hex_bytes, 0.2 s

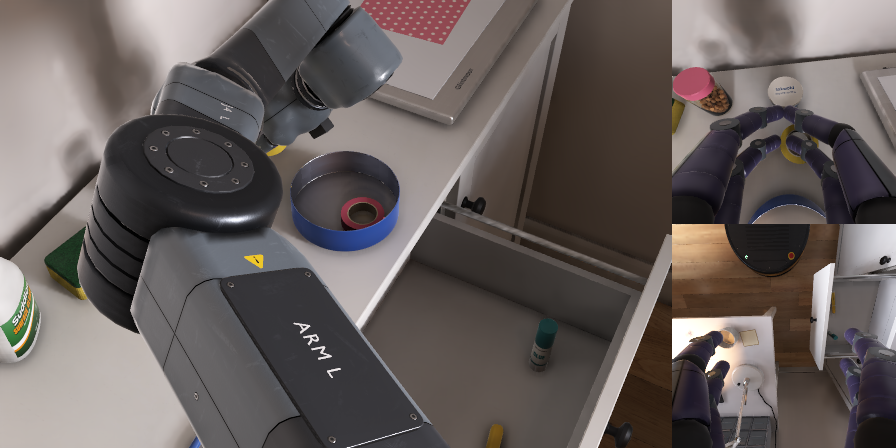R 423 517 378, 0 100 0, -87 0 49, 151, tips 22 -87 176, 22 87 176, -22 87 176, -22 -87 176. L -131 764 828, -52 74 42, 63 0 78, 0, tips 22 7 176, 22 -9 176, -22 -12 177, -22 12 177. Camera 1629, -2 75 66, 100 2 0

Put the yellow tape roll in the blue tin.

80080080080080080000080080080080080080080080080080080080079F8236988487FE7A6FFF800800800800800800800800800800800800
